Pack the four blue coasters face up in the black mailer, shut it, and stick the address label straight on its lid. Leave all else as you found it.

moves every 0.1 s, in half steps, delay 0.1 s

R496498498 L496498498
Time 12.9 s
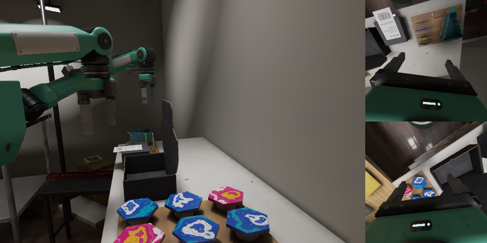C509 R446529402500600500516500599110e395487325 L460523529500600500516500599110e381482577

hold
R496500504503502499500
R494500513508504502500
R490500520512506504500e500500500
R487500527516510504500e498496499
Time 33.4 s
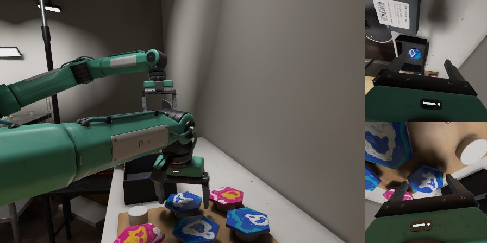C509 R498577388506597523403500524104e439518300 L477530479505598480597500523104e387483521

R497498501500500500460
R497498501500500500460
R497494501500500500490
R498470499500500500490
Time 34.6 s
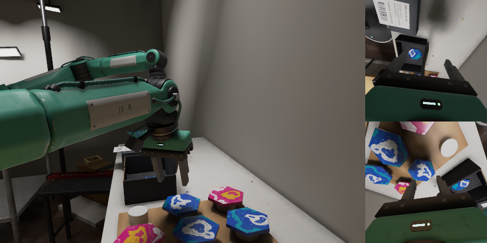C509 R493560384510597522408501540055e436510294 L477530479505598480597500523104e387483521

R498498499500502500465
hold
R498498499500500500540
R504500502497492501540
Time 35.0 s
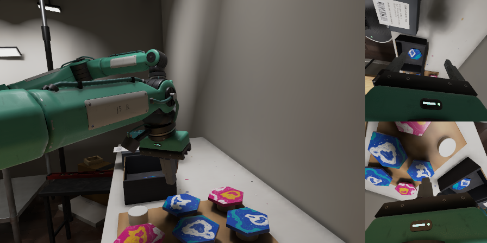C509 R492560385511597522410501543000e435510294 L477531479505598480597500523104e387483521

R514506503492480503540
R522508504487472504540
R524508505487472504540
R515506505492478503540
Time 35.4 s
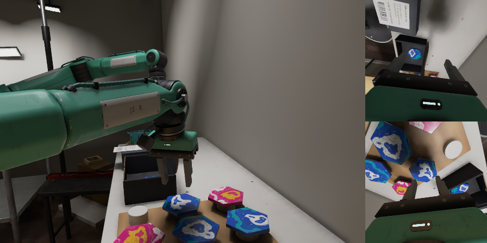C509 R495561385506598517405500531050e438510299 L477530479505598480597500523104e387483521

R504502502497490501532
hold
R498496499
hold
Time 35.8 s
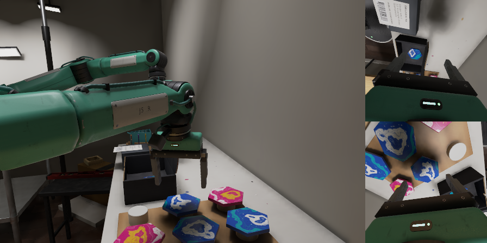C509 R497562385503599514402500522104e439511303 L477530479505598480597500522104e387483521

hold
hold
hold
R498516499498500499500
R498536499
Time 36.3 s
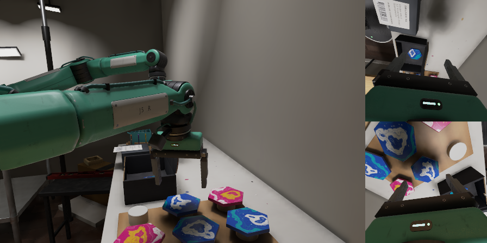C509 R497563386503599514402500522104e439511303 L477530479505598480597500523104e387483521

R498548499
R498548499e504518506
R496542498
R498530499
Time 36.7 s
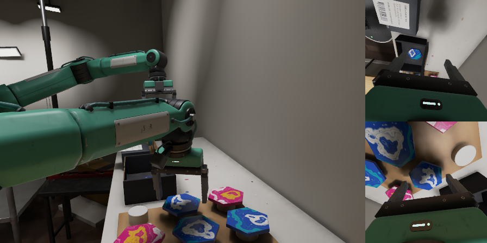C509 R497573385503599513402500522104e440515303 L477531479505598480597500523104e387483521

R498516499
hold
hold
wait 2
R498498499500500500460
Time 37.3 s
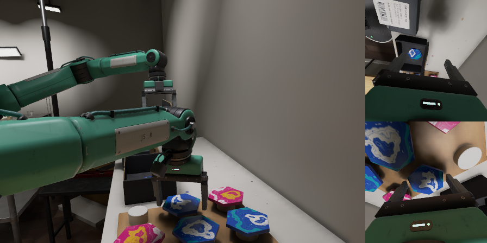C509 R497577385503599513402500522104e440516303 L477530479505598480597500523104e387483521

R498498499500500500460
R497498501500500500460
R497498501500500500460
R498494499500500500490
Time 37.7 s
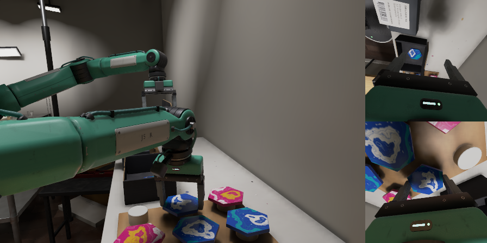C509 R497576385503599513402500522086e440516303 L477530479505598480597500523104e387483521

R498468499500500500490
R496438500500502500490
R484426501500510500500
R470434501500520500500e497466496
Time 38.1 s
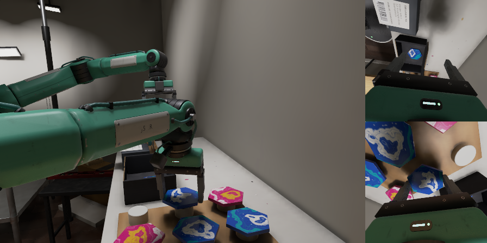C509 R497570385503599513402500522085e439514303 L478531479505598480597500523104e387483521

R462456501500530500500
R459478502500534500500
R458492504499536502500
R456496507499536502500
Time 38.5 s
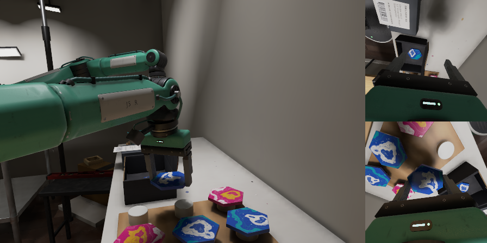C509 R490560386507599512409501542085e438508299 L477530479505598480597500523104e387483521

R457498514500536500500
R459500524502536501500
R464500540502536501500
R468498556500536500500e517488546
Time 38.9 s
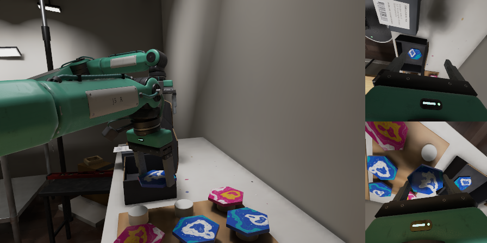C509 R481560389509599510424500565085e437507298 L477530479505598480597500523104e387483521

R474498574499536502500e522486567
R480498590500534500500e525490584
R481500600500534500500e523492597
R482500603502534501500e520494604
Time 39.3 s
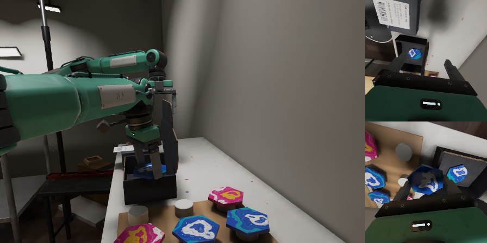C509 R476560405512599507445501583085e441504312 L477530479505598480597500523104e387483521

R482500603502534501500
R482498598501532498500
R485498584501526498500
R488498565500520500500
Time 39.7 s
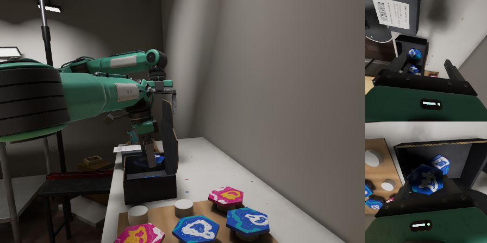C509 R472561427513599504468501595085e444503334 L477531479505598480597500522104e387483521

R491500536502512501500
hold
hold
R500496496
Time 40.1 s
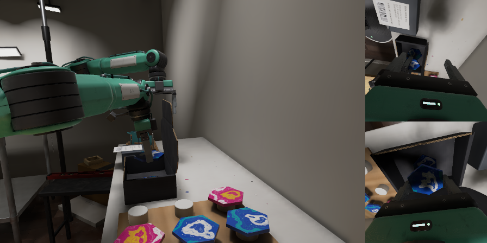C509 R470561437513599502478501598085e444504344 L477531479505598480597500522104e387483521

R499502497
R501526498e502510505
R501552498
R501570498501500498500
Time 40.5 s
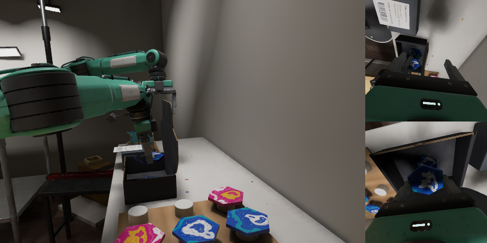C509 R471563437513599503478500597085e444504344 L477530479505598480597500523104e387483521

R502578496
R502562496
R499544497
R496522498
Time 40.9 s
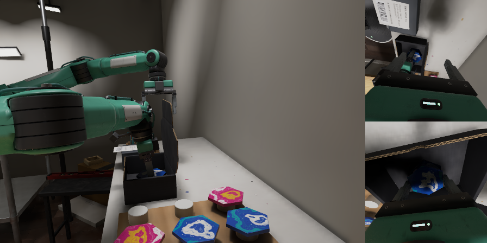C509 R471579436514599503478500597085e445513344 L477531479505598480597500523104e387483521

R498504499
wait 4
R499496497
hold
hold
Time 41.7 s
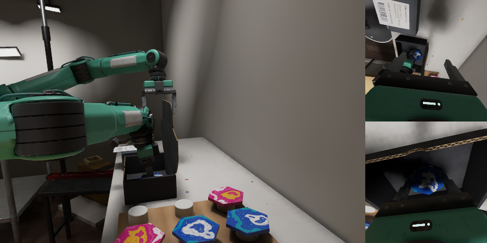C509 R471582436514599503478500597085e445514344 L477531479505598480597500523104e387483521

hold
R497498496500500500519
hold
hold
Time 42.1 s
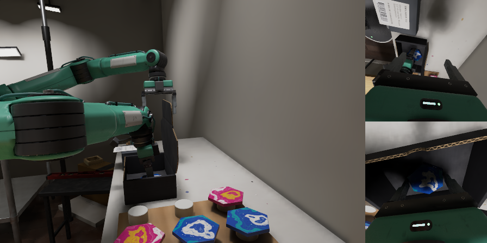C509 R471582436514599503478500597095e445514344 L477531479505598480597500523104e387483521

hold
R498484499e499486506
R498456499
R499426497
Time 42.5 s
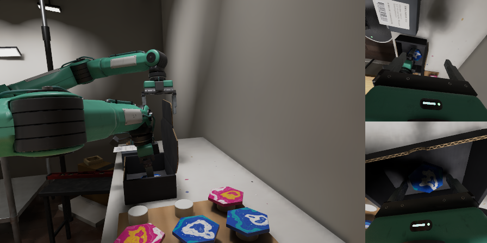C509 R471579436514599503478500597104e445513344 L477531479505598480597500523104e387483521

R500408491
R504418469
R512446435e498474445
R519474409e496484422
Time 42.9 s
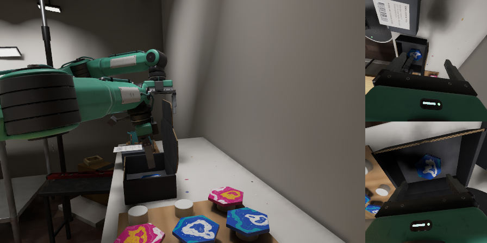C509 R472564434514599503478500597104e445505340 L477530479505598480597500522104e387483521

R522490402
R522498402
R523498400
R521498399e484506420
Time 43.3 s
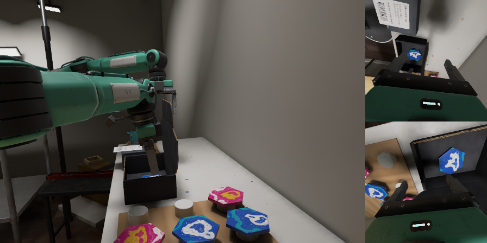C509 R478560410514599503478500597104e443503322 L477531479505598480597500523104e387483521

R520498401e480504423
R525498401e477504428
R532500404e477508435
R539500408e478510445
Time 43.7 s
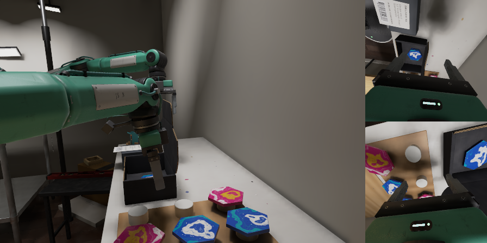C509 R483560388514599503478500597104e439504303 L477531479505598480597500523104e387483521

R548498412e480508454
R554500418
R563500422499500497500
R561500432
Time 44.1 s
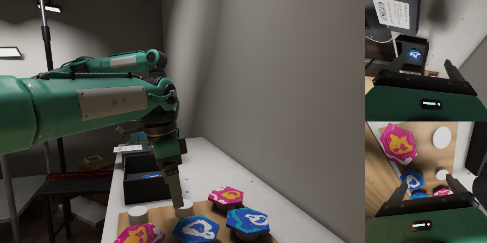C509 R493561371513599503477500597104e434506292 L477530479505598480597500523104e387483521

R550500444
R531500464
R512498486
hold
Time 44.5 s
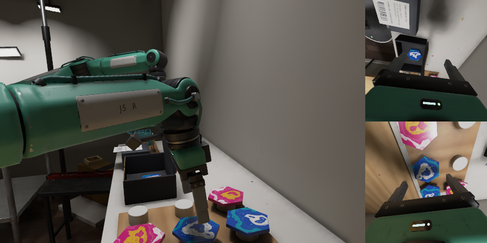C509 R504561359514599503477500597104e433508289 L477531479505598480597500523104e387483521

hold
hold
hold
R498498504
hold
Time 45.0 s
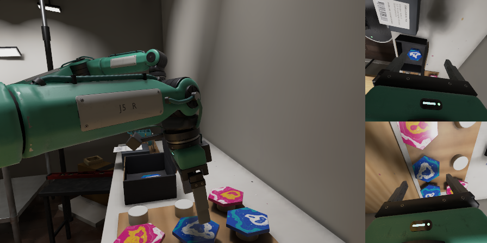C509 R505561359514599503478500597104e433508289 L477530479505598480597500523104e387483521

hold
hold
R497518501500504500500e504502506
R496538503500506500500
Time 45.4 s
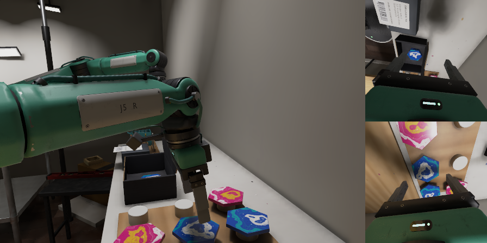C509 R505561359514599503478500597104e433508289 L477530479505598480597500523104e387483521

R496550503500506500500
R497552501501506503500
R497546501
R497534501500502500500
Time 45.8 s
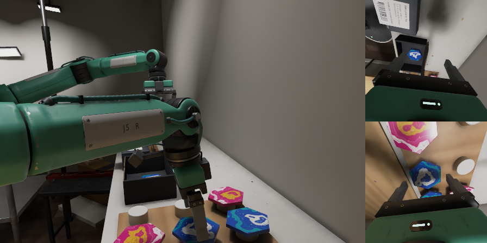C509 R505570360514599502481500598104e434511290 L477531479505598480597500523104e387483521

R497516501
hold
hold
R496498498500500500460
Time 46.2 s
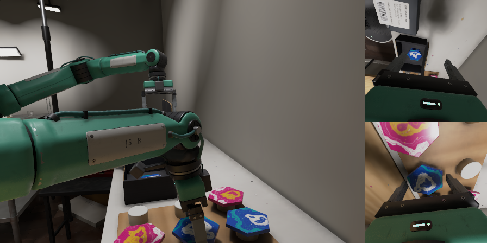C509 R505576360513599502483500599104e434514290 L477530479505598480597500523104e387483521

R498498499500500500460
R498498499500500500460
R497498501500500500460
R497498501500500500490
R497498501500500500490
R497480501500500500490
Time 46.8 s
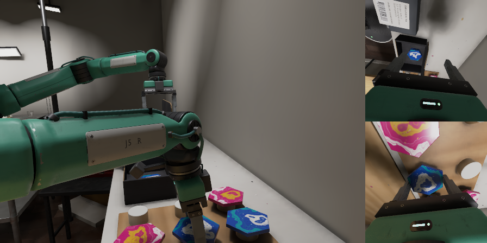C509 R504577360513599502483500599085e434514290 L477530479505598480597500523104e387483521

R497450501e500476504
R488428510
R471422530
R454438553500498500500
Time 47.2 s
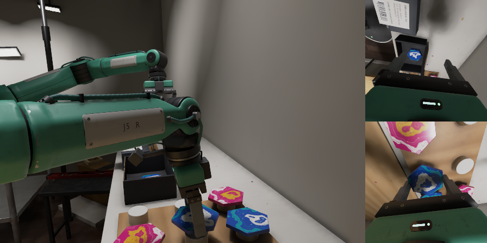C509 R504568360513599503483500599085e433509290 L477531479505598480597500523104e387484521

R438468572
R430492582500498500500e515490532
R429500585500498500500e517490538
R433498585500498500500e520492546
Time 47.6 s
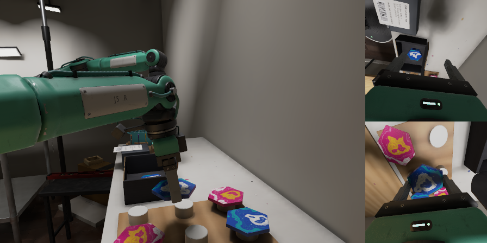C509 R491560375514599502482500598085e435505294 L477530479505598480597500523104e387483521

R438498590e523496556
R448498595500498500500e526498569
R459500600e525494580
R471500604502498501500e524496590
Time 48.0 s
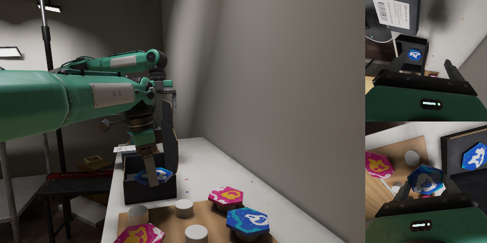C509 R478560395514599502481501598085e440503306 L477530479505598480597500523104e387483521

R479498606502498501500e522502596
R481498606500498500500e517504600
R482500607500498500500e511502604
R485500598e505500594
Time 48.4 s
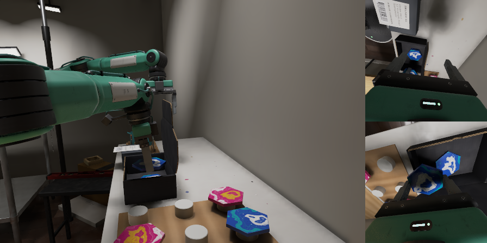C509 R473560418513599502480500598085e444503326 L477531479505598480597500523104e387483521

R487498581501498498500
R490496551
R494498521
hold
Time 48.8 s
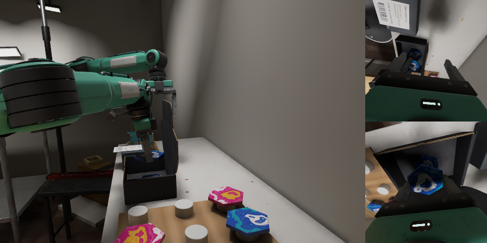C509 R470560436514599502478501598085e444502343 L477531479505598480597500522104e387483521

hold
hold
hold
hold
R498498495
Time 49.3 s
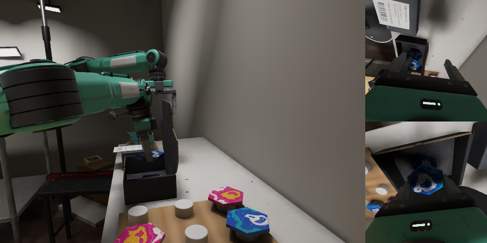C509 R470560437514599503478500598085e444502344 L477531479505598480597500523104e387483521

hold
R500498496
R499498497
hold
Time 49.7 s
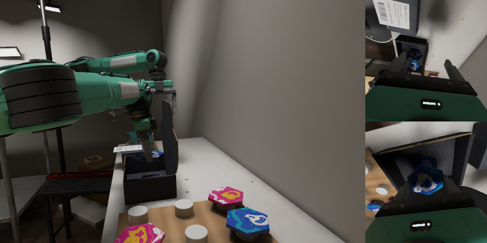C509 R470560436514599503478500598085e444502343 L477531479505598480597500523104e387483521

R498502499
R498524499
R500548500502500501500
R503566499
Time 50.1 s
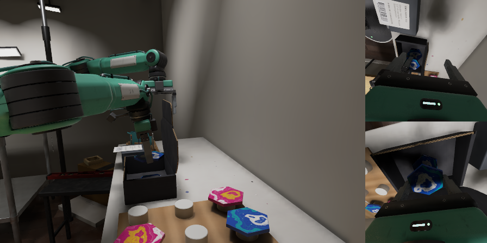C509 R470563436514599503478500598085e444504343 L477530479505598480597500523104e387483521

R503570499
R500558500e502532505
R498540499501498498500e501516507
R496520498e501510507
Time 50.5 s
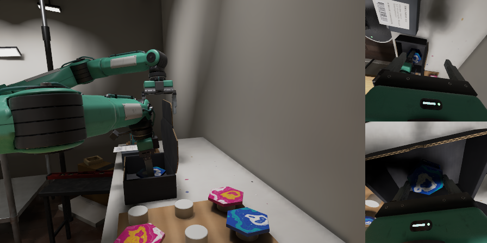C509 R471577437513599503478500598085e445512344 L477531479505598480597500522104e387483521

hold
hold
R499498497
R499498497500500500519
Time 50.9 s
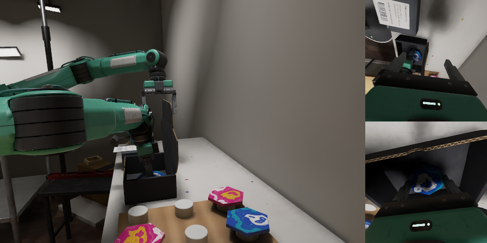C509 R471580437514599503477500597085e445513344 L477531479505598480597500523104e387483521

hold
hold
hold
R498492499
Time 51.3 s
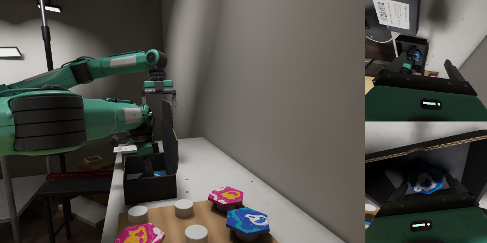C509 R471580437514599503477500597104e445513344 L477531479505598480597500523104e387483521

R498466499
R498434495
R501414480
R503414463e496460467
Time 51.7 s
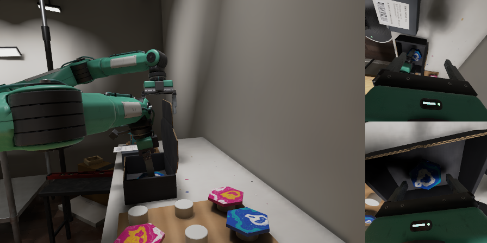C509 R471573436514599503477500597104e445509343 L477531479505598480597500523104e387483521

R510444431e496472440
R512478403e495490415
R515496389e492500404
R516498387
